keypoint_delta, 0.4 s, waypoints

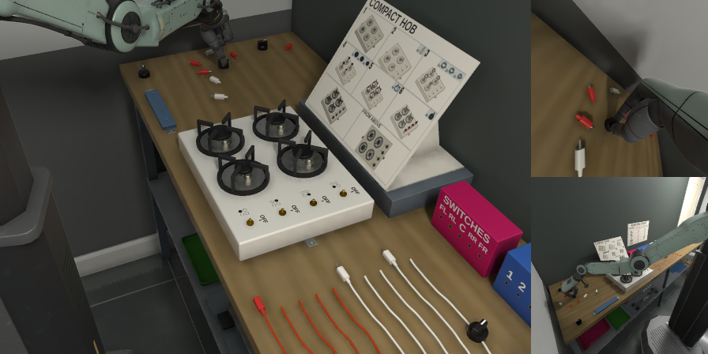R -117 709 1373, 29 96 4, -13 0 99, 0, tips 19 43 148, 22 67 151, 8 52 82, -13 49 73. Base. Camera 1559, 0 64 77, 100 -1 0

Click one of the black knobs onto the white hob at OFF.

R509465479t503515495i503485494m500500496r500501496
